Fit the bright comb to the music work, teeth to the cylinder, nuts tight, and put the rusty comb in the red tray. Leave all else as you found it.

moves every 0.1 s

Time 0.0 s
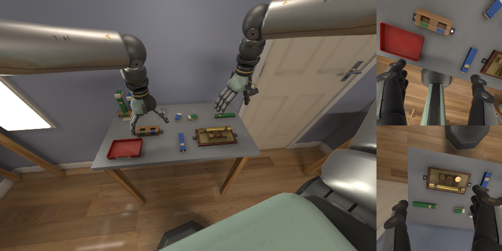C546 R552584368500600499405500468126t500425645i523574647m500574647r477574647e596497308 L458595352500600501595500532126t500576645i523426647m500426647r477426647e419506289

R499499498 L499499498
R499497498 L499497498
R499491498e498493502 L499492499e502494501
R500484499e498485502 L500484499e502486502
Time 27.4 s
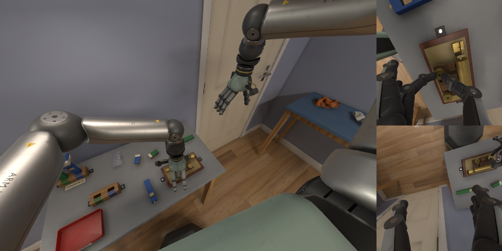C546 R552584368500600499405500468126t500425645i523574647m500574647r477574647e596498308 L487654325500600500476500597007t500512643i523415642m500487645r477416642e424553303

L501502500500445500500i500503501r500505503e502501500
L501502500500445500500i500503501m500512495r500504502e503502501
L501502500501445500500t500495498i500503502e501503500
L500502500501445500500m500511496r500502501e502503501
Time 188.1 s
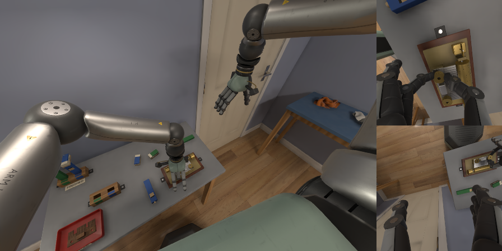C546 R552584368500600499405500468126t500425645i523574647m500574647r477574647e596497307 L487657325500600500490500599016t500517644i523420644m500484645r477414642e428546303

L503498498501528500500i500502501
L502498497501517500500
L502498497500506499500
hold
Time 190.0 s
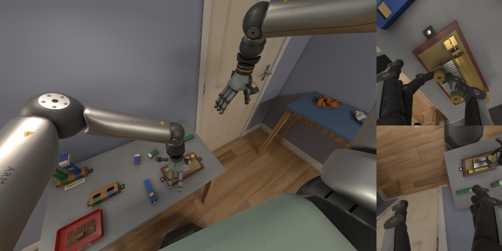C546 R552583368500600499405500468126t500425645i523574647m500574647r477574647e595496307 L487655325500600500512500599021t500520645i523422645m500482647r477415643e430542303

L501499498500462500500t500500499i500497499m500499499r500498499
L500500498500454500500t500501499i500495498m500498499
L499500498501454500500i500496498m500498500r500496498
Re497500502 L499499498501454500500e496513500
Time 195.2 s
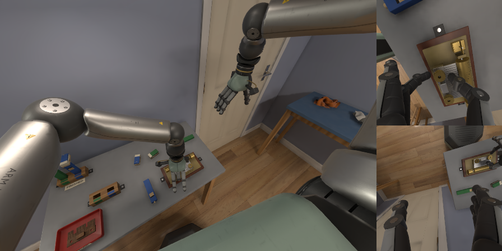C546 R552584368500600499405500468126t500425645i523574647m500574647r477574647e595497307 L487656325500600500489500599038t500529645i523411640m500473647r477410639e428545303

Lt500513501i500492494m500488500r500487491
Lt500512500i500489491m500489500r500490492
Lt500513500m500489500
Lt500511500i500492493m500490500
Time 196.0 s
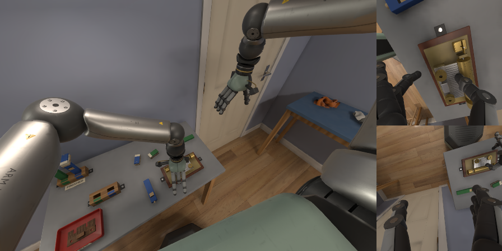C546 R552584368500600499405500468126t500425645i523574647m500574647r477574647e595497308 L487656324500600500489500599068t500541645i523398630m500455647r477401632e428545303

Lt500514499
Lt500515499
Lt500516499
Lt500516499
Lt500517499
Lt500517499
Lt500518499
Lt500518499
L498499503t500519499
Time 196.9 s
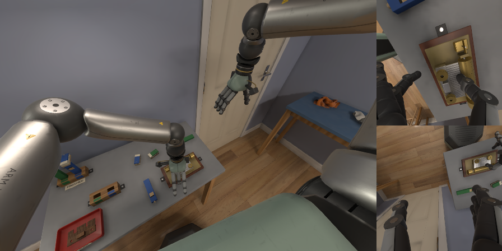C546 R552584368500600499405500468126t500425645i523574647m500574647r477574647e595497308 L487656324500600500489500599071t500545645i523397629m500455647r477401632e428545304

L497498504t500520499
L497495504
L497487504t500520498
L496478503
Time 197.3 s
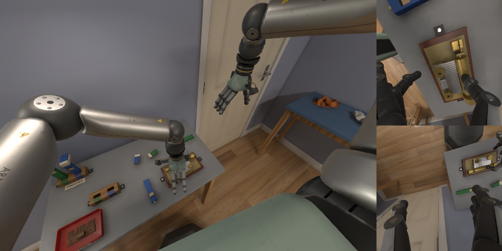C546 R552584368500600499405499468126t500425645i523574647m500574647r477574647e595497308 L487651325500600500489500599086t500559644i523397629m500455647r477401632e428543303

L499468497t500503499
L501458491t500489501
L502456483t500485501
L503459476t500488501
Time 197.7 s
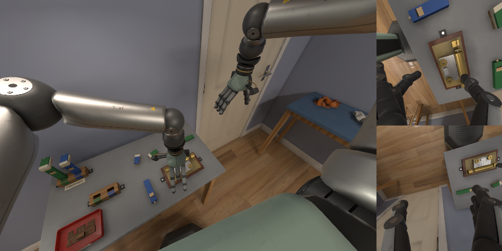C546 R552584368500600499405500468126t500425645i523574647m500574647r477574647e595497307 L488634320500600500489500599079t500552645i523397629m500455647r477401632e424533301

L504465472e495477493
L504471471e497481494
L503479476e497486495
L501486483
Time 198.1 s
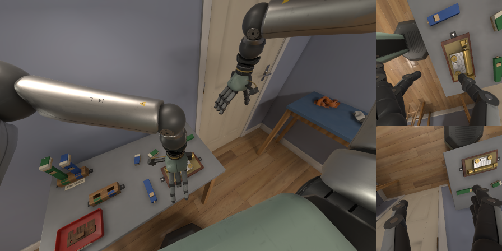C546 R552584368500600499405500468126t500425645i523574647m500574647r477574647e595497308 L489624310500600500489500599075t500548645i523397629m500455647r477401632e422524298

L501492491
L501497496
hold
L499500498
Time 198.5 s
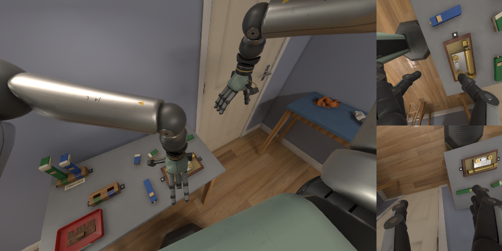C546 R552584368500600499405500468126t500425645i523574647m500574647r477574647e595497307 L490622308500600500489500599075t500548645i523397629m500455647r477401632e422522297

hold
hold
hold
hold
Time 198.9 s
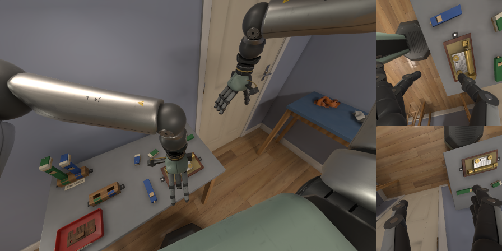C546 R552584368500600499405500468126t500425645i523574647m500574647r477574647e595497307 L489622308500600500489500599075t500548645i523397629m500455647r477401632e422522297

hold
hold
hold
hold
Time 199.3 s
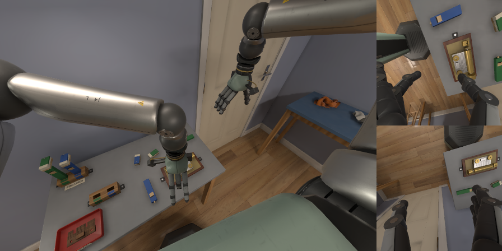C546 R552584368500600499405500468126t500425645i523574647m500574647r477574647e595497307 L489622308500600500489500599075t500548645i523397629m500455647r477401632e422522297

done
